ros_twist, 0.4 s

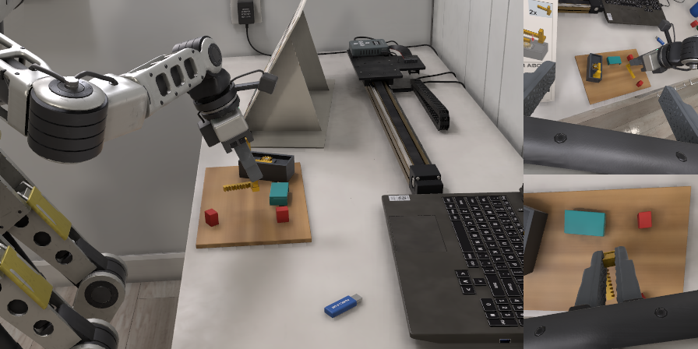R 474 -175 822, 35 4 -94, 12 -99 0, 11. L 374 113 1092, 58 -57 -59, -55 -80 24, 110. Base. Camera 419 -1223 1324, 6 90 -44, 99 -9 -5

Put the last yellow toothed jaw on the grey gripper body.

right_twist: {linear: {x: 0.109, y: 0.193, z: 0.022}, angular: {x: 0.00, y: 0.01, z: -0.71}}
right_gripper: {position: 0.000}
left_twist: {linear: {x: 0.000, y: 0.000, z: 0.000}, angular: {x: 0.00, y: 0.00, z: 0.00}}
left_gripper: {position: 0.110}
cmd_vel: {linear: {x: 0.000, y: 0.000}, angular: {z: 0.000}}
